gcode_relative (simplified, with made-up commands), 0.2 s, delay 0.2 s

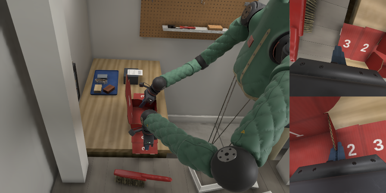R 677 -122 800, 50 4 -87, 7 -100 0, 2. L 629 258 840, 0 -1 -100, 7 -100 1, 0. Base. Camera 663 1015 1771, 0 -79 -62, -100 -4 6

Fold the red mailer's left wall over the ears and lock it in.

T1 G91 G1 X0.0 Y0.0 Z0.0 A0.0 B0.0 C0.0 S0.5
T2 G91 G1 X0.0 Y-0.4 Z0.1 A0.0 B0.0 C0.0 S0.3
